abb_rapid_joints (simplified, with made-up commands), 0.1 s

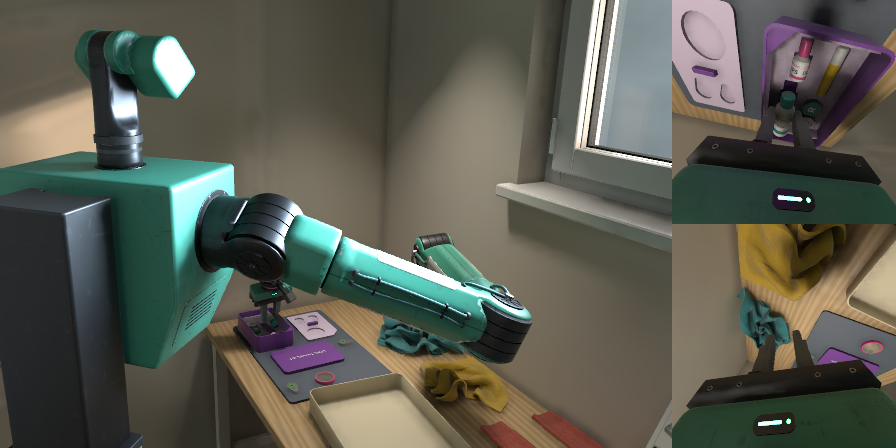R joints 29 66 -35 105 -118 68 139, 597 -446 189, 41 8 -91, -86 37 -36, 26. L joints 62 8 -84 65 -135 81 -72, 691 16 60, 28 17 -95, -71 70 -8, 25. Torso joints 735. Base. Camera -774 -633 812, 92 28 -28, 30 -95 2
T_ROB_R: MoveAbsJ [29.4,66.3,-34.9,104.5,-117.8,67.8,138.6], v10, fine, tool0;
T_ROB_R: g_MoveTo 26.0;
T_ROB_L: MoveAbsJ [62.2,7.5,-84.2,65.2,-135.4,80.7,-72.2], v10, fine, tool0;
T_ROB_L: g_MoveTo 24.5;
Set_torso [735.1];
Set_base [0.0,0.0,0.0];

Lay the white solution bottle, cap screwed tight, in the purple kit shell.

T_ROB_L: MoveAbsJ [60.8,6.9,-83.7,63.7,-136.8,79.8,-72.8], v80, fine, tool0;
T_ROB_L: g_MoveTo 19.1;
